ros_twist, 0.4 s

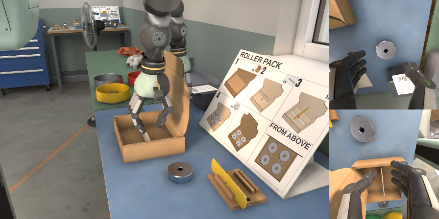R 382 -108 918, -6 7 -100, -100 0 6, 31, tips 0 -25 145, 23 24 147, 0 24 147, -23 24 147. L 584 172 890, 10 -3 -99, 26 96 0, 85, tips 0 52 145, 23 -50 147, 0 -50 147, -23 -50 147. Base. Camera 224 -747 1234, 27 88 -39, 95 -30 -1

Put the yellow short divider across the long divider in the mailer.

right_twist: {linear: {x: 0.123, y: -0.191, z: -0.004}, angular: {x: 0.13, y: -0.06, z: 0.00}}
right_gripper: {position: 0.031}
right_thumb: {thumb_x: 0.000, thumb_y: 0.000, thumb_z: 0.000}
right_index: {index_x: 0.000, index_y: 0.000, index_z: 0.000}
right_middle: {middle_x: 0.000, middle_y: 0.000, middle_z: 0.000}
right_ring: {ring_x: 0.000, ring_y: 0.000, ring_z: 0.000}
left_twist: {linear: {x: 0.000, y: -0.001, z: 0.000}, angular: {x: 0.00, y: 0.00, z: 0.00}}
left_gripper: {position: 0.085}
left_thumb: {thumb_x: 0.000, thumb_y: 0.000, thumb_z: 0.000}
left_index: {index_x: 0.000, index_y: 0.000, index_z: 0.000}
left_middle: {middle_x: 0.000, middle_y: 0.000, middle_z: 0.000}
left_ring: {ring_x: 0.000, ring_y: 0.000, ring_z: 0.000}
cmd_vel: {linear: {x: 0.000, y: 0.000}, angular: {z: 0.000}}
